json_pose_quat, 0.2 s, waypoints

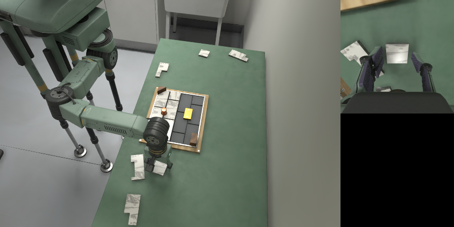R 678 -316 30, 0 0 -100, 100 8 0, 64. Base. Camera 901 -680 942, -26 54 -80, 90 44 0
{"arm": {"position": [0.678, -0.316, 0.030], "rotation": [0.001, 0.677, 0.736, 0.001], "gripper": 0.064}, "base": [0.000, 0.000, 0.000]}

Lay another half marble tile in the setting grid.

{"arm": {"position": [0.678, -0.316, 0.024], "rotation": [0.001, 0.678, 0.735, 0.001]}}
